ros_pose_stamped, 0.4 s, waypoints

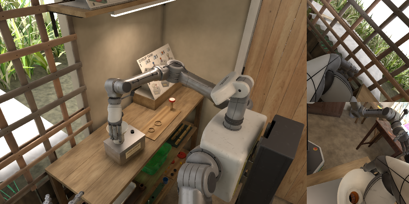R 551 127 987, 11 -16 -98, -60 78 -19, 102, tips 9 -12 132, 25 113 135, 6 99 136, -11 103 131. L 447 516 986, 66 -72 -21, -70 -69 16, 104, tips 9 10 133, 25 -112 135, 7 -113 135, -11 -113 131. Base. Camera -96 691 1728, 51 -66 -56, -79 -61 1
right_pose: {position: {x: 0.5506, y: 0.1267, z: 0.9875}, orientation: {x: -0.319, y: 0.943, z: -0.092, w: 0.027}}
right_gripper: {position: 0.1016}
right_thumb: {thumb_x: 0.0086, thumb_y: -0.0119, thumb_z: 0.1318}
right_index: {index_x: 0.0254, index_y: 0.1131, index_z: 0.1345}
right_middle: {middle_x: 0.0064, middle_y: 0.0988, middle_z: 0.1355}
right_ring: {ring_x: -0.0114, ring_y: 0.1032, ring_z: 0.1311}
left_pose: {position: {x: 0.4474, y: 0.5160, z: 0.9865}, orientation: {x: 0.737, y: -0.251, z: 0.552, w: 0.299}}
left_gripper: {position: 0.1037}
left_thumb: {thumb_x: 0.0088, thumb_y: 0.0099, thumb_z: 0.1331}
left_index: {index_x: 0.0249, index_y: -0.1125, index_z: 0.1348}
left_middle: {middle_x: 0.0065, middle_y: -0.1125, middle_z: 0.1353}
left_ring: {ring_x: -0.0114, ring_y: -0.1132, ring_z: 0.1313}
base: {forward: 0.0000, left: 0.0000, turn_left: 0.000}

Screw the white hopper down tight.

right_pose: {position: {x: 0.5495, y: 0.1338, z: 0.9839}, orientation: {x: 0.094, y: 0.991, z: -0.090, w: -0.009}}
right_gripper: {position: 0.0880}
right_thumb: {thumb_x: 0.0078, thumb_y: 0.0016, thumb_z: 0.1346}
right_index: {index_x: 0.0240, index_y: 0.1055, index_z: 0.1367}
right_middle: {middle_x: 0.0064, middle_y: 0.0986, middle_z: 0.1355}
right_ring: {ring_x: -0.0114, ring_y: 0.1036, ring_z: 0.1312}
left_pose: {position: {x: 0.4476, y: 0.5160, z: 0.9866}, orientation: {x: 0.737, y: -0.251, z: 0.552, w: 0.298}}
base: {forward: 0.0000, left: 0.0005, turn_left: -0.001}
